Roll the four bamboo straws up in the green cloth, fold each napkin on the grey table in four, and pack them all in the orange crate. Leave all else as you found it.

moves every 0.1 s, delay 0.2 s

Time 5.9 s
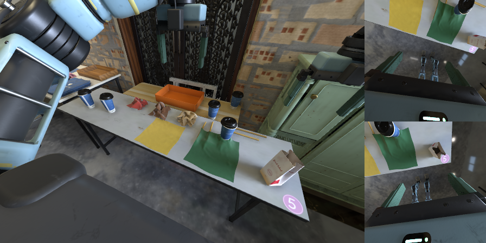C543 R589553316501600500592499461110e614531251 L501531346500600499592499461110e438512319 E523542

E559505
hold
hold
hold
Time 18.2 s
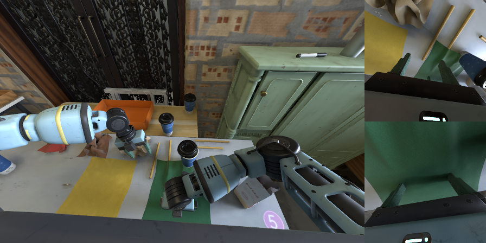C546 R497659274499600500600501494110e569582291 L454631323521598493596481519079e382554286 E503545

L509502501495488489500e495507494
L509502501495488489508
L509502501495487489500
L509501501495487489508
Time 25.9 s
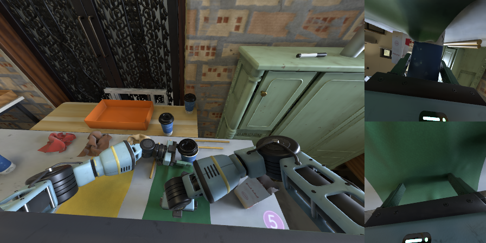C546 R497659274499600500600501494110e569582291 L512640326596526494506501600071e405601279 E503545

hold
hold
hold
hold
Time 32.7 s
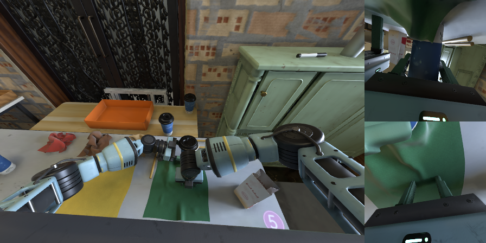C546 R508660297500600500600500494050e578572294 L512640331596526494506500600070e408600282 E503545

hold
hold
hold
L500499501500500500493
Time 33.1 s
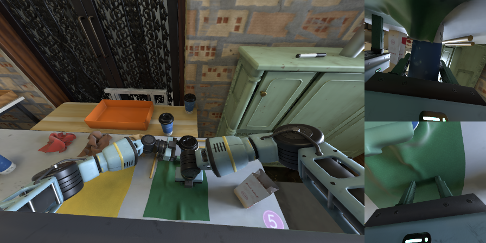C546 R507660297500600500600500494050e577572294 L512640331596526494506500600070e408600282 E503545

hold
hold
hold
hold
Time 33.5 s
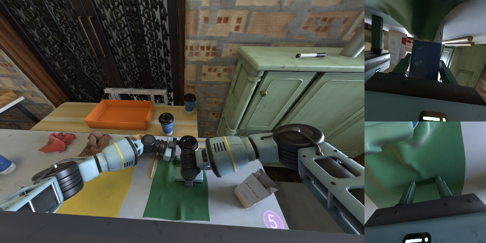C546 R507660297500600500600500494050e578572294 L512640331596526494506500600068e408600282 E503545

L499498501500500499493
hold
hold
L500500500
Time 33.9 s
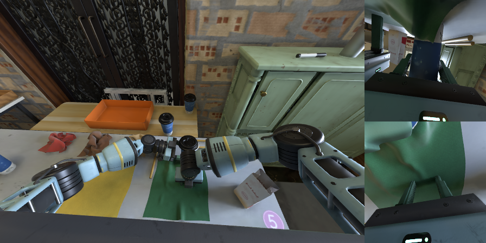C546 R507660297500600500600500494050e578572294 L512640331597526494506500600066e408600282 E503545

L500500500500500500493
L500500503500500500504
L500499506500500500504
L500499507
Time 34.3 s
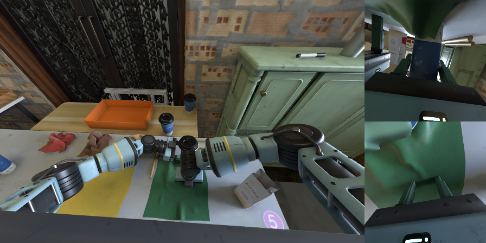C546 R507660297500600500600500494050e578572294 L512640331596526494506500600065e408600282 E503545

L500499506
hold
hold
hold
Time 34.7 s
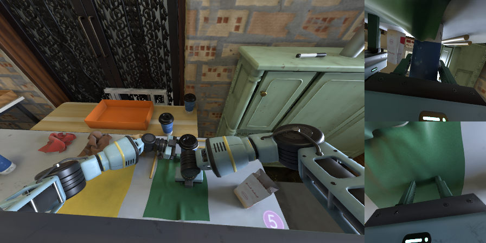C546 R507660297500600500600500494050e578572294 L512640333596526494506500600065e410600283 E503545

hold
hold
L500499502
hold
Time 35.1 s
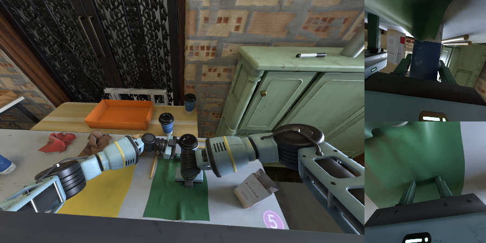C546 R507660297500600500600500494050e578572294 L512640333596526494506500600065e410600283 E503545

L500499502
hold
hold
L499499504
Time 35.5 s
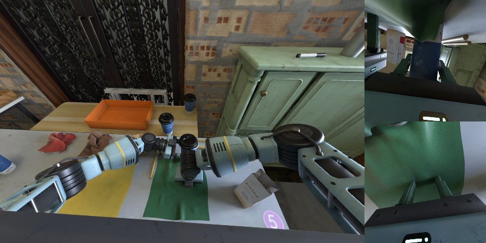C546 R507660297500600500600500494050e578572294 L512640334596526494506500600065e410600283 E503545

L499500506
L500500507
L500499508
hold
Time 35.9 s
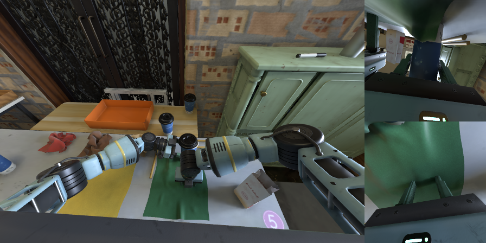C546 R507660297500600500600500494050e578572294 L512640334596526494506501600065e411600283 E503545

hold
hold
L499499506
L499499508
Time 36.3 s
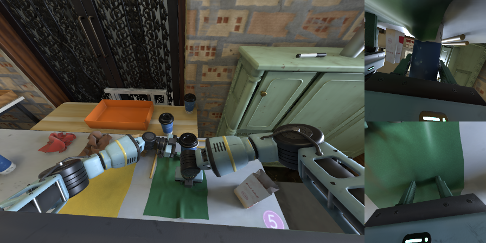C546 R507660298500600501600500493050e577572294 L512640336596526494506501600065e412600284 E503545

L500499509
L499499509
L499499508
hold
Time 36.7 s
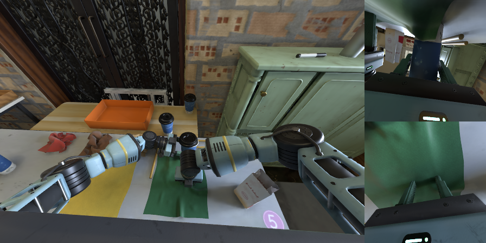C546 R507660298500600501600500493050e578572294 L512640337596525493506502600065e413600284 E503545

hold
L499499508
L499499510
L499499511
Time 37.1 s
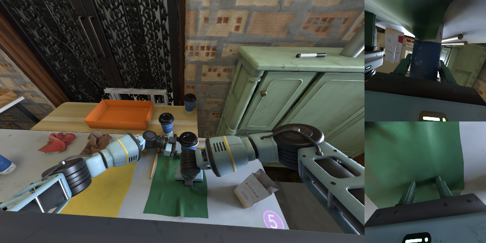C546 R507660298500600501600500493050e578572294 L512640337596525493507502600065e414600285 E503545

L499499511
L499499510
hold
hold
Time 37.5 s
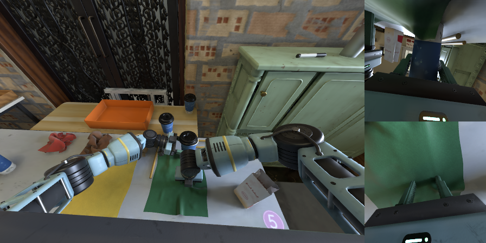C546 R507660299500600502600500493050e577572294 L513640339596525492507503600065e415599285 E503545

hold
L498499509504493500500
L498499510504487500500
L498499509503484500500
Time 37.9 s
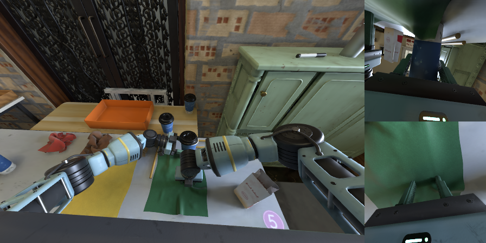C546 R507660299500600502600500493050e577572294 L513640339596525492507503600065e415599286 E503545

L498499508503485501500
L498498507503490500500
hold
hold
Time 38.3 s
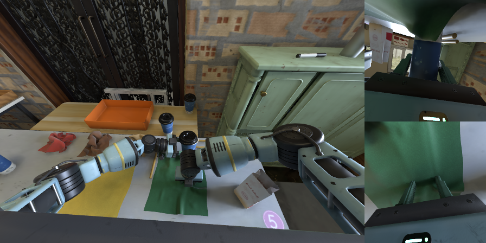C546 R507660299500600502600500494050e577572294 L513640340596526511488502599065e409601281 E503545

hold
L499498506502493500500
L499498507502487500500
L498498507503484500500
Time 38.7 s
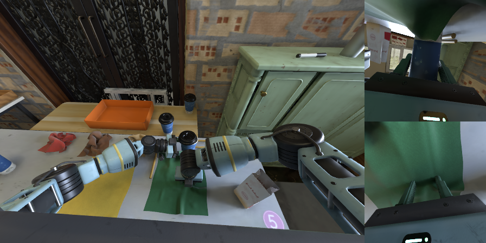C546 R507660299500600502600500494050e577572294 L512640340596526513486502599065e408601281 E503545

L498498507503485500500
L499498506502490499500
hold
hold
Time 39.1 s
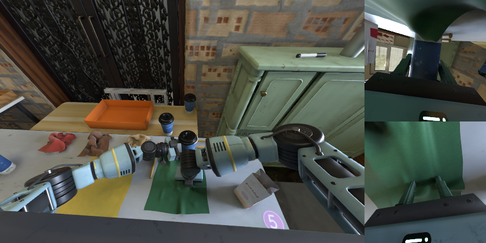C546 R507660299500600501600500494050e578572294 L512640341591527531467502595065e405602278 E503545

L499499503502499500500
L500499502502501500500
L500499502502507500500
L500499501502511500500e507497507
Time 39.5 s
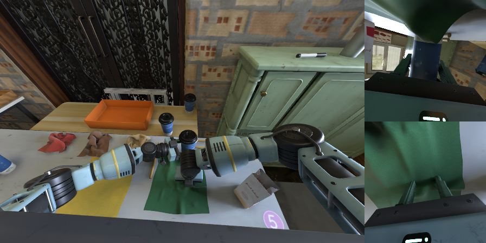C546 R507660298500600501600500494050e577572294 L512640341591526533466502594065e404602277 E503545

L500499501501513500500
L500500501501513501500
L501500501502514501500
L500500501502514500500
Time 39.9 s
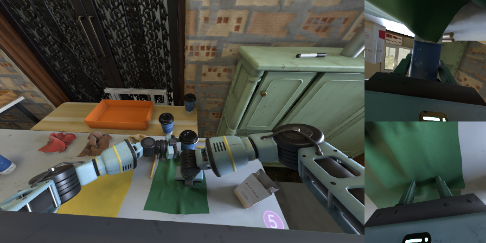C546 R507660298500600501600500493050e578572294 L512640341595526517482502598065e407601280 E503545

L499501501502514500500
L499501502502512500500
hold
hold
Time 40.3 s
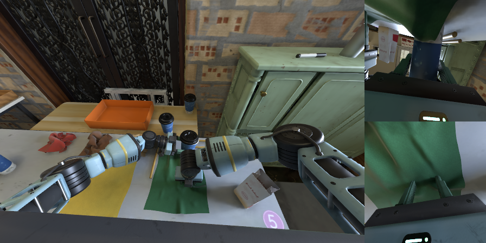C546 R507660299500600501600500493050e578572294 L512640340597525497503501600065e413600284 E503545

hold
hold
L499501502501506501500
L499501502501512500500
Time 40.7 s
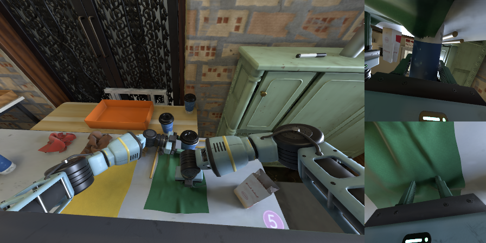C546 R507660298500600501600500493050e577572294 L512640340597525494506501600065e415599286 E503545

L499501501501514500500
L499501501502513501500
L499501502502508501500
hold
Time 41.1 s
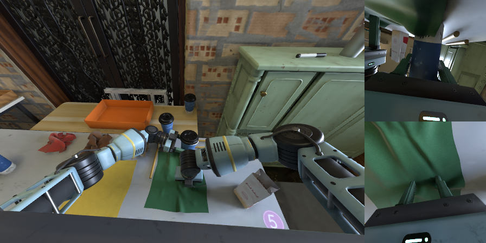C546 R507660298500600501600500493050e577572294 L512640339594525479522502598065e422597289 E503545

hold
hold
L499500503502506500500
L499500503502512500500
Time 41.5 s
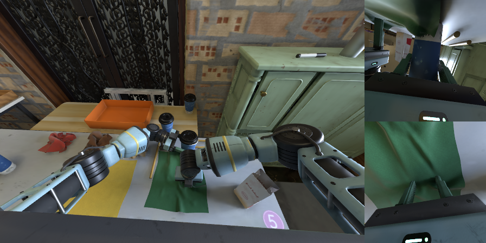C546 R507660298500600501600500493050e577572294 L512640339593525474526502596065e427596291 E503545

L499500503502512501500
L499499502502509500500
L499499500502505500500
L500499500502502500500
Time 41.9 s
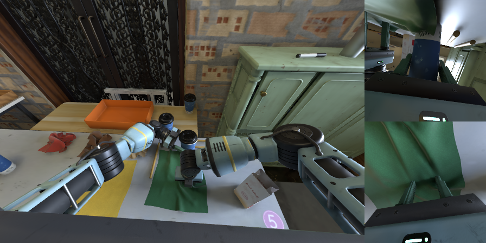C546 R507660298500600501600500493050e577572294 L512640339589525461539501592065e439592294 E503545

Le512496501
L499499502
hold
hold
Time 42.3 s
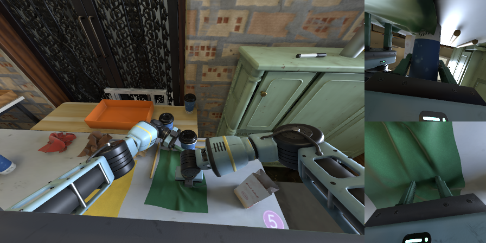C546 R508660298500600501600500493050e578572294 L512640338588525459542501591065e449590295 E503545

hold
hold
hold
hold
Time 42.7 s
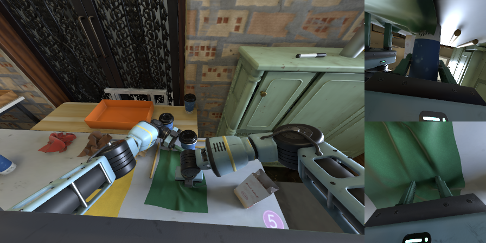C546 R507660298500600501600500493050e577572294 L512640338588525459542501591065e450589295 E503545

hold
hold
hold
hold
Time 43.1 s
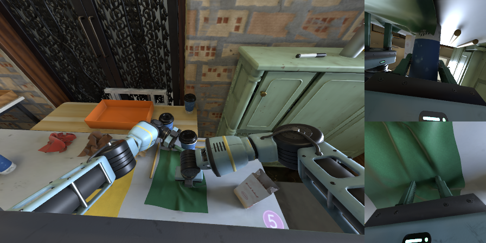C546 R507660298500600501600500493050e577572294 L512640338588525459542501591065e450589295 E503545

hold
hold
hold
hold
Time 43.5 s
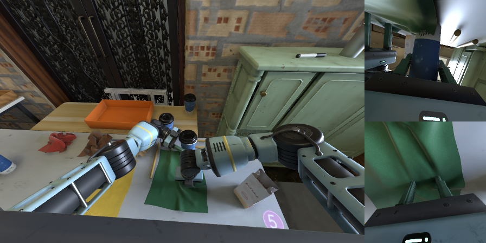C546 R507660298500600501600500493050e577572294 L512640338588525459542501591065e450589295 E503545

hold
hold
hold
hold
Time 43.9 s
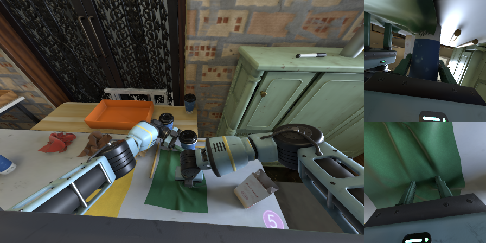C546 R507660298500600501600500493050e577572294 L512640338588525459542501591065e450589295 E503545

hold
hold
hold
R501507494 L500501503501498500500e478508499
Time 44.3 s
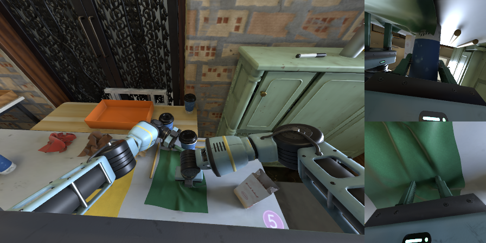C546 R507660298500600501600500493050e577572294 L512640338588525459542501591065e450589295 E503545

L500500501501495500500e456516496
R501507493 L498500499501494500500
R501506493 L498499498501494500500
R502506493 L500499498501493500500
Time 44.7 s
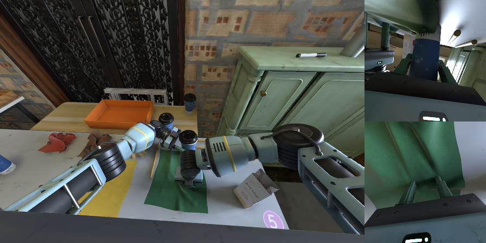C546 R507660298500600501600500493050e577572294 L512640338589526463538501592065e441592294 E503545

R502505493 L500499498501489499500
R502504492e499500501 L500499496500487500500
R501504489 L499500494500488502500
R501504488 L499501493501490503500
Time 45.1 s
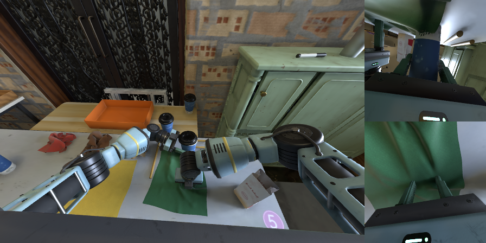C546 R507660296500600501600500493050e577572294 L512640337593526475526500597065e427597289 E503545

R502504488 L500501493501491503500
R502504487 L500501493501491503500
R501504487 L499501493501491503500e480497493
R501504488 L499502494500492503500
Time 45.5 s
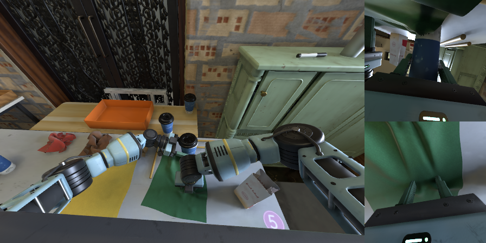C546 R507660292500600501600500494050e578572294 L512640334595531489511500599065e414600284 E503545

L499503497
L500504499500499500500
L499505500
L500506500
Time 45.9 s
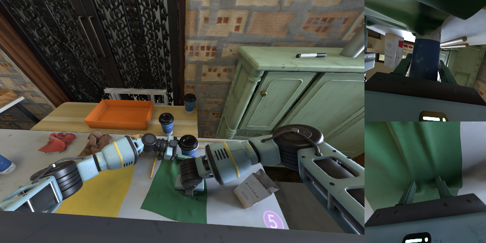C546 R507660289500600501600500494050e578573294 L512641333594534498502500600065e408599282 E503545

L500506500500500501500
hold
L499506501
hold
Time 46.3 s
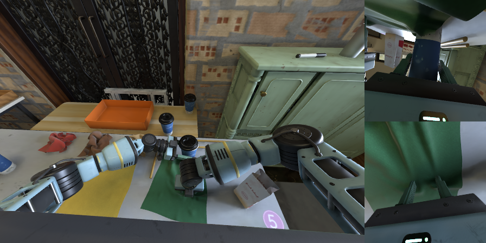C546 R507660290500600501600500494050e578573294 L512641333594533498502500600065e408600282 E503545

hold
hold
hold
hold
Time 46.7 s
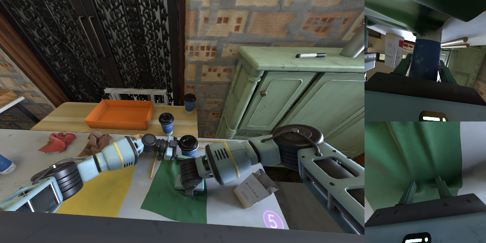C546 R507660289500600501600500493050e578573294 L512641332594533498502500600065e408600282 E503545

hold
hold
hold
hold
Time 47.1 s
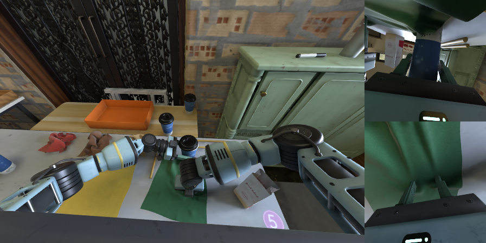C546 R507660289500600501600500494050e578573294 L512641332594533498502500600065e408600282 E503545

hold
hold
R503491501 L499503502
R504479504500500500504 L499501502
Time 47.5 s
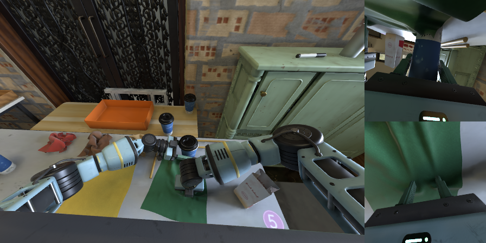C546 R507660289500600501600500494050e578573294 L512641332594533498502500600065e408600282 E503545

R506481511507501503500
R508493513512503505503e516492498
R510499514515503506500e518497496
R510499514515503507504e519501495
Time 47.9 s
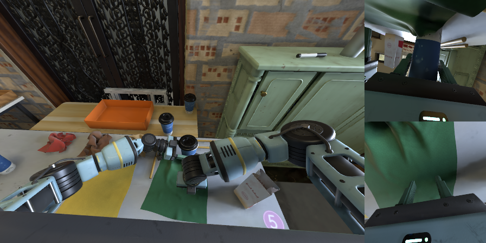C546 R509654291498600504600502493050e581569294 L512641333594534498502500600065e408599282 E503545

R510499514515503507500e520504493
R509498514515503507500
R509498514515503507500
R510499514515504507504
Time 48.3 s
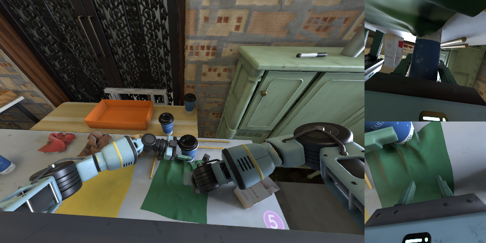C546 R514653298488595529598516490053e589569292 L512641333594534498502500600064e407599282 E503545

R510498514516504506500
R511497514516503506500
R510497513515502507500e516510488
R510497513515503507503e514510488
